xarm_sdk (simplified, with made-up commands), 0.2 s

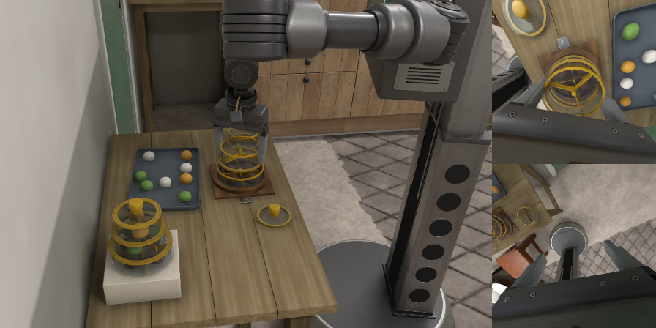R 352 -161 333, 0 0 -100, 0 -100 0, 110. L 432 232 80, 0 0 -100, 97 -25 0, 93. Base. Camera 349 1200 687, 6 -83 -55, -100 -9 2
right.set_servo_cartesian([352.2, -161.2, 332.8, -179.9, 0.0, 0.0])
right.set_gripper_position(850)
left.set_servo_cartesian([432.3, 232.2, 79.6, -179.8, -0.2, 75.3])
left.set_gripper_position(715)
base.move(0.0, 0.0, 0.0)

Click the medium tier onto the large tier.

right.set_servo_cartesian([352.0, -160.3, 333.1, -179.9, -0.1, 0.0])
left.set_servo_cartesian([433.2, 230.7, 77.9, -180.0, 0.0, 75.4])
left.set_gripper_position(694)
